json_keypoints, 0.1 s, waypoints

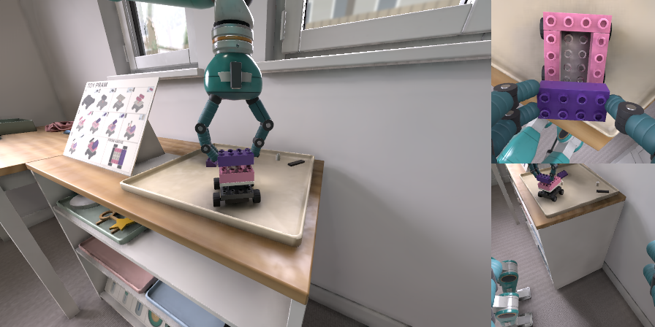R 364 -303 294, 22 82 -52, 97 -23 5, 126, tips 0 -75 146, 12 74 147, -12 74 147. L 386 249 119, 0 0 -100, 73 -68 0, 57, tips 0 37 145, 12 -37 146, -12 -37 146. Base. Head 38 22. Camera 172 57 209, 73 57 -37, 62 -79 0
{"right": {"points": [337.4, -402.2, 356.8, 293.0, -286.4, 290.8, 435.0, -320.3, 297.6], "thumb": [0.0, -74.9, 145.6], "index": [11.5, 73.6, 146.7], "middle": [-11.5, 73.6, 146.7]}, "left": {"points": [385.5, 248.2, 239.4, 413.8, 222.4, 119.3, 357.5, 275.2, 119.5], "thumb": [0.0, 36.9, 145.0], "index": [11.5, -37.4, 146.4], "middle": [-11.5, -37.3, 146.4]}, "base": [0.0, 0.0, 0.000], "head": [0.664, 0.384]}

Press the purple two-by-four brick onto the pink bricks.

{"right": {"points": [338.1, -402.7, 356.9, 293.7, -287.0, 290.8, 435.7, -321.1, 297.2]}, "left": {"points": [385.3, 245.5, 235.5, 408.1, 224.6, 115.4, 362.6, 267.4, 115.6], "thumb": [0.0, 5.5, 135.2], "index": [11.5, -11.5, 140.5], "middle": [-11.5, -11.4, 140.4]}, "base": [0.2, -0.5, -0.001], "head": [0.655, 0.384]}
